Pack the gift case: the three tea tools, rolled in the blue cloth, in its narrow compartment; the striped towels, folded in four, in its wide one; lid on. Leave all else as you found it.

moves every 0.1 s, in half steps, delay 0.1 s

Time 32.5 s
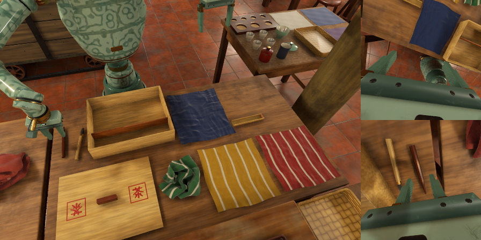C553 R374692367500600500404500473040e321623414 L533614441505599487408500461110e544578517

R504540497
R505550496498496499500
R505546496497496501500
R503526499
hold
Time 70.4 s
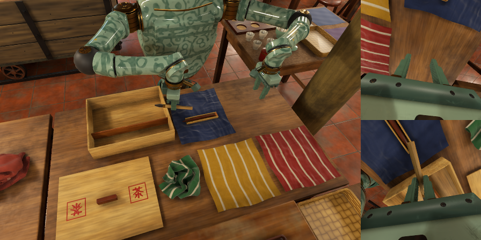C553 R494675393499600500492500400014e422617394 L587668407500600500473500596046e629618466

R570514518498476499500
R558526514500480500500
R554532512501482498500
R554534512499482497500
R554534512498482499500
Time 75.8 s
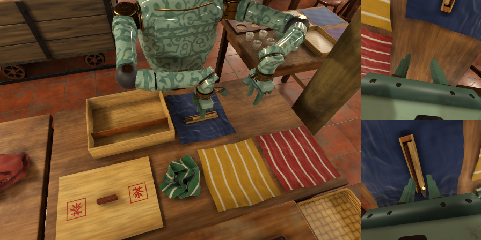C553 R524694398500600500527500404028e452633393 L579674402500600501473499596046e624621458

R478498460500500500505 L439538465
R480498460 L441538466
R481498463498500499506 L443538466
R479498462 L443538466
R480500460 L445536467
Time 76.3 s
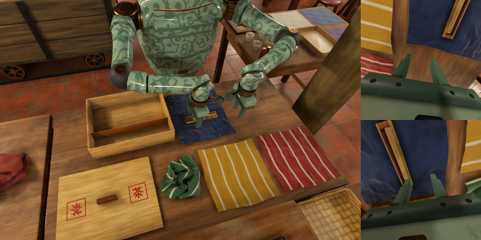C553 R519694386500600500527500404045e446633393 L563685392500600501473499596046e612627444

R486508466 L459536475
R491516473 L472538484
R497520476 L480538487
R496520478 L481536488
R497512487 L489520495
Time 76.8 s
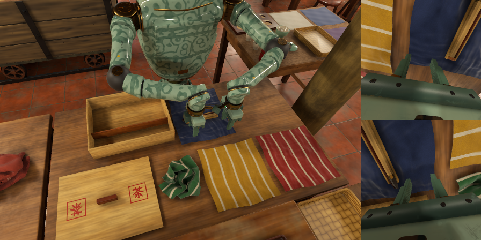C553 R515697377500600500527500404045e445636393 L553696385500600501473499596046e601634437

R499502497 L496504500
hold
hold
hold
hold
R499512502 L500512500
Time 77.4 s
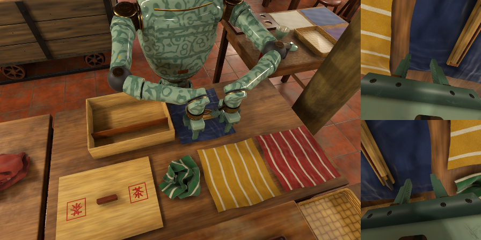C553 R515699375500600500527500404045e445637393 L551699384500600500473500596046e600636437

R499526502 L501526498
R500530500500502500500 L501530498498500499500
R500526500 L503528499
R501516503500500500500 L500516500
hold
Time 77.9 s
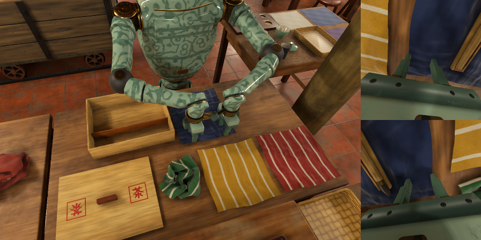C553 R515705375500600500526500403045e445640394 L552705383500600500473500596046e599639437

hold
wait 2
R499500502 L502500501
R499502502 L502502501
R500504500 L499504502
R500504500 L499504502
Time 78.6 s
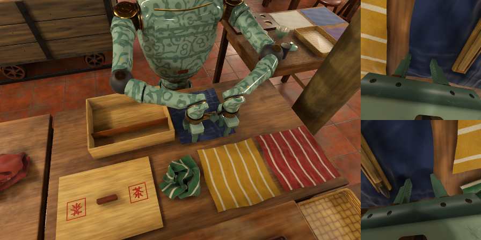C553 R515706376500600500526500403045e446641394 L552706383500600500473501596046e598640437

R499504502 L499504502500502500497
R499504502 L500506500
L500506500500500500500
R500506500 L500504500
hold
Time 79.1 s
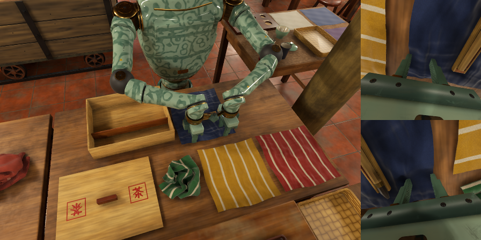C553 R515706376500600500526500403045e446641395 L552706384500600500474500597043e598640437

hold
R500504500500500500494 L500504500500500500496
hold
hold
hold
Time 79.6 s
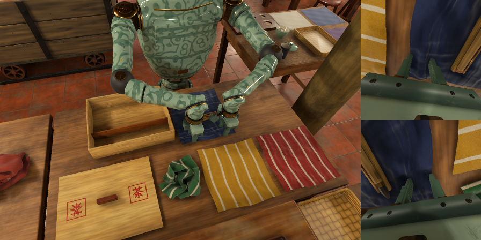C553 R515706375500600500526500403039e446641394 L552706383500600500474500596039e598640437

R499504502500500500494 L500504500500500500494
hold
hold
hold
R500504500500500500495 L500504500500500500494
